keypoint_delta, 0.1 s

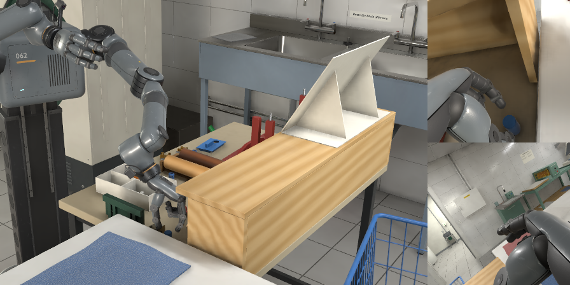R -291 349 1482, 94 34 0, 5 -14 -99, 96, tips 17 -13 122, 29 106 123, 6 107 125, -18 107 121. L -105 788 1339, -5 97 -22, -100 -3 6, 21, tips 17 -21 124, 26 -73 124, 6 -44 75, -13 -40 67. Base. Camera 837, 1 38 93, 100 -2 0

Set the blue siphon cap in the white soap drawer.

R500500500 L499515496505501500496500501t500496500i500504500m500500501r501500500 B500500500
